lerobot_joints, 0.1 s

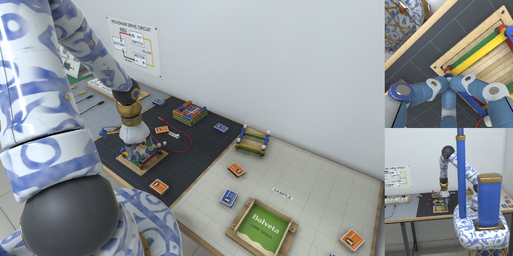R joints -69 40 -31 121 41 30 -13, 344 262 65, 0 0 -100, 94 34 0, 3, tips 0 -10 146, 9 5 146, -8 5 145. Torso joints 586. Base. Camera 25 -224 614, 62 50 -61, 63 -78 0
{"j1.pos": -69.1, "j2.pos": 39.9, "j3.pos": -31.3, "j4.pos": 121.1, "j5.pos": 41.5, "j6.pos": 30.2, "j7.pos": -13.3, "grip.pos": 2, "thumb_x.pos": 0.0, "thumb_y.pos": -9.6, "thumb_z.pos": 146.0, "index_x.pos": 9.1, "index_y.pos": 4.9, "index_z.pos": 145.7, "middle_x.pos": -8.0, "middle_y.pos": 4.6, "middle_z.pos": 145.2, "t1.pos": 586.4, "forward.pos": 0.0, "left.pos": 0.0, "turn_left.pos": 0.0}

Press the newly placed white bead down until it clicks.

{"j1.pos": -68.4, "j2.pos": 40.8, "j3.pos": -30.4, "j4.pos": 120.8, "j5.pos": 42.1, "j6.pos": 29.6, "j7.pos": -13.8, "grip.pos": 0, "thumb_x.pos": 0.0, "thumb_y.pos": -4.2, "thumb_z.pos": 143.7, "index_x.pos": 2.6, "index_y.pos": 1.2, "index_z.pos": 143.6, "middle_x.pos": -3.1, "middle_y.pos": 1.6, "middle_z.pos": 142.8, "t1.pos": 586.2, "forward.pos": -0.1, "left.pos": -0.1, "turn_left.pos": 0.0}
